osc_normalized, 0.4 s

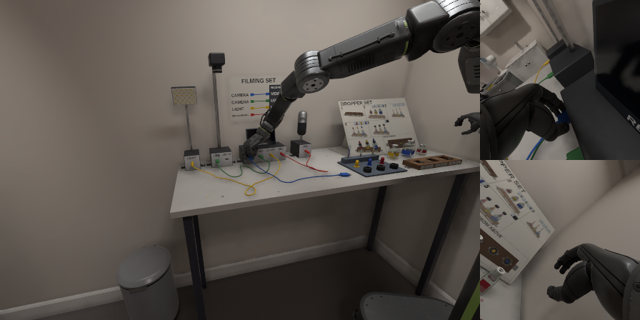R 459 -214 967, 72 -5 -69, 69 11 72, 30, tips 12 18 104, 20 61 105, 5 61 105, -8 33 56, -18 33 50. L 349 706 862, 10 6 -99, 43 -90 -1, 15, tips 10 -25 104, 19 -52 105, 4 -53 105, -9 -36 47, -18 -35 43. Base. Camera -534 620 1164, 93 14 -33, 14 -99 -4

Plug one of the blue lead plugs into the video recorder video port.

[0.006, 0.004, -0.002, 0.000, 0.000, 0.000, 0.25, 0.000, 0.000, 0.000, 0.000, 0.000, 0.000, 0.000, 0.000, 0.000, 0.000, 0.000, 0.000, 0.000, 0.000, 0.000, -0.035, -0.006, 0.005, -0.015, 0.056, -0.048, 0.57, -0.060, 0.181, 0.080, 0.011, -0.099, 0.036, 0.000, -0.104, 0.045, 0.000, 0.000, 0.000, 0.000, 0.000, 0.000, 0.002, 0.001, -0.002]
